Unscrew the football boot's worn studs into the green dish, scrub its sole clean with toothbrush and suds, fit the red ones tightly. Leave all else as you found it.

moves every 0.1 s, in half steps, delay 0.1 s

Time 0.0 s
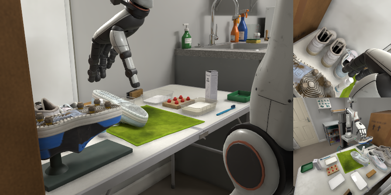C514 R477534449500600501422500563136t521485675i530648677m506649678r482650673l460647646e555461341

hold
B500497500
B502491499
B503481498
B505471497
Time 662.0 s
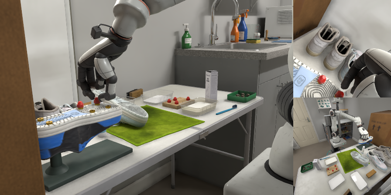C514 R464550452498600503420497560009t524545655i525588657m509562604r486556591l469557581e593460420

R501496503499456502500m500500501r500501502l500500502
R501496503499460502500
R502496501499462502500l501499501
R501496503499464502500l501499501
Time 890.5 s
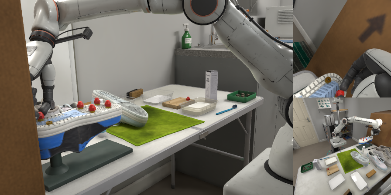C514 R433552419500600497469497405002t524548654i526582656m509561601r486557590l470556581e539485432

R503500502501574503500t501504499m500501498r500501498
R506500501501574503500
R506500501501570503500
R504500500502562504500
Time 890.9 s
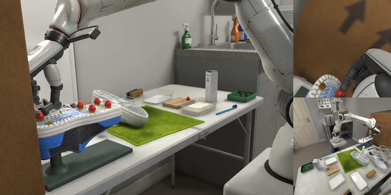C514 R433552420499600498426497433002t523549654i526581656m509562598r486558587l469557579e555472428

R504500500503556502500
R506500499503550502500
R506500499502544501500
R503500499502542501500
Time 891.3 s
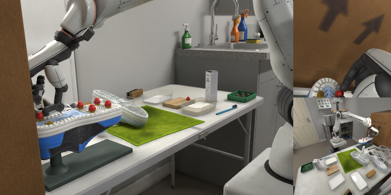C514 R433552420497600499405497470001t523549654i526581656m509562598r486558587l469557579e565467423

R503500499503540502500
R503500499503538502500t502505498m500500499r500500499l501500499
R503502499502538501500i500497499m500500498r499501498l501501498
R504502498503538499500t503507497i501496498m500500497r499501497
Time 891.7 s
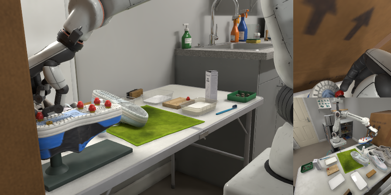C514 R433551420496600500400496501001t523549654i526581656m509562598r486558587l469557579e570465421

R503500499503540499500i501495498m500500497l500501498
R503500499502540501500t503508497m500500497r500501497l500500498
R501500498502534501500t502509497i501494498m500501497l500500498
R501500498503520499500i501494497r500501497l501501498
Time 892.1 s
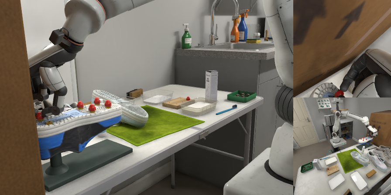C514 R434551420496600501406496533001t524549654i526581656m510563593r486559583l469558576e570465418

Rt503510496i501493497m500501498r500501498l501501498
R500500500500500500500
Ri501493496m500500498r500501498l500501499
hold
